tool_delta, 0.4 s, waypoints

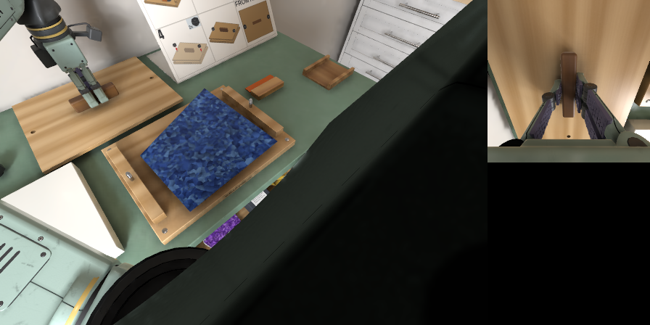R -379 374 461, 0 100 0, 67 0 -74, 22. Base. Head -41 56. Camera 418, 0 83 56, 100 0 0

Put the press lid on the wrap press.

R500541436500500500489 B500500500
